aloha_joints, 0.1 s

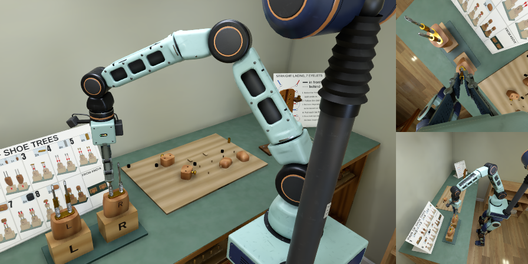R joints -20 31 22 87 -12 64 -23, 465 310 250, -1 0 -100, 92 -38 -1, 12. Torso joints 438. Base. Camera -309 594 811, 69 -55 -47, -61 -79 3
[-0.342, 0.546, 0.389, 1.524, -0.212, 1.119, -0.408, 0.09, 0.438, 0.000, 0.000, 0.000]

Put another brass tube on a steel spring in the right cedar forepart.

[-0.343, 0.559, 0.384, 1.544, -0.219, 1.084, -0.404, 0.00, 0.438, 0.000, 0.000, 0.000]
